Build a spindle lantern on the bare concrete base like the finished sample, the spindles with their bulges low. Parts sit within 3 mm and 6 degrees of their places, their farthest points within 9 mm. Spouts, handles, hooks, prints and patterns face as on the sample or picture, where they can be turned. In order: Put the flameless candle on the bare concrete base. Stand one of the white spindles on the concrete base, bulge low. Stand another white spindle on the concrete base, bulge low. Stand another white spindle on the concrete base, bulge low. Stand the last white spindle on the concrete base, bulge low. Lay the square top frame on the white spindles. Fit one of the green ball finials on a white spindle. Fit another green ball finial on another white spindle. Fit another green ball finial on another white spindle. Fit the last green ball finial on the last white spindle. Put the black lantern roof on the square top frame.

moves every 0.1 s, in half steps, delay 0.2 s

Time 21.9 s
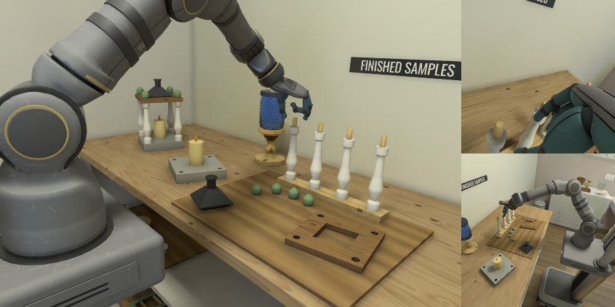C517 R541540465514591540594500466026t513513605i513566605m505537563e479478383

hold
hold
R502510507
R505522517
R510538529
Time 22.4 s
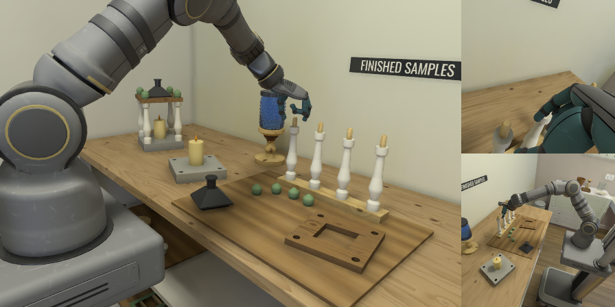C517 R541541466514591540594500467026t513513605i513566605m505537563e480478383

R514548537
R513546535
R509536527501500498500
hold
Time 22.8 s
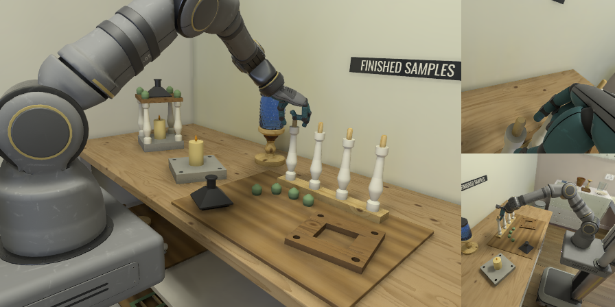C517 R543547471514591540594500467026t513513605i513566605m505537563e482484388

R504510506
hold
hold
hold
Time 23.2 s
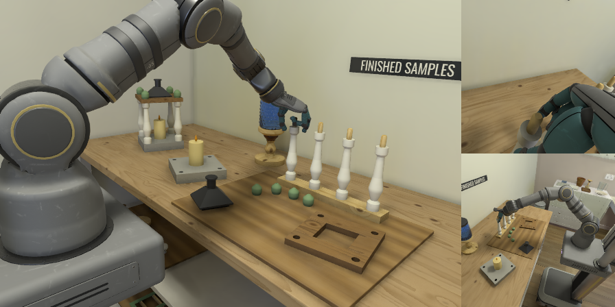C517 R543550473514591540594500467026t513513605i513566605m505537563e483486390

hold
Rt500506500i500495500
Rt500511500i500489500
Rt500506500i500493500
Rt500505499m500500499
Rt500501500i500499500
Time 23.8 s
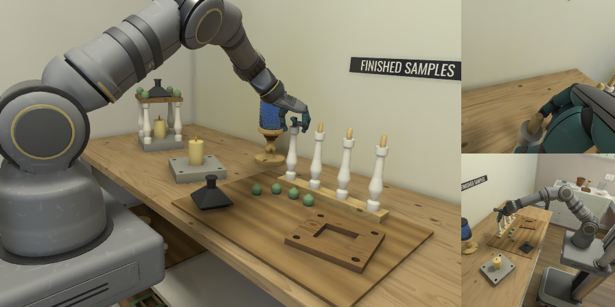C517 R543550473514590540594500467016t513519605i513559605m505537563e483486390

Rt500504500i500496500
Rt500499500i499500500
Rt500503499i500497499
Rt501507498i501493498m500500498
